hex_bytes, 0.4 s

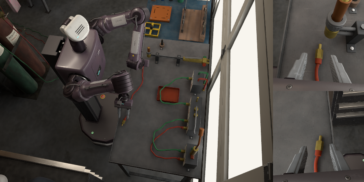R -182 1431 541, -10 80 -60, -99 0 17, 44. L -46 1431 962, 14 80 59, 97 0 -23, 44. Base. Camera 1493, -6 89 45, 100 7 0

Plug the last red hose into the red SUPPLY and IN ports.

7BD7E18347C9801843B897B57FF8407F17FF817BCC800800800
